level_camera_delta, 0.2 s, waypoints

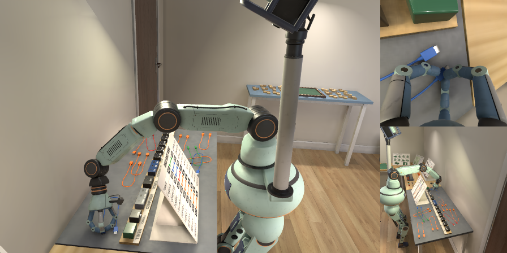R -305 838 834, 16 87 -47, -73 -22 -65, 11, tips 0 -16 132, 7 4 128, -12 11 132. Base. Camera 843, 2 41 91, 100 -4 0

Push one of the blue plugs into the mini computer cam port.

R501472504500499501489t500509495i496497497m509488492 B500500500
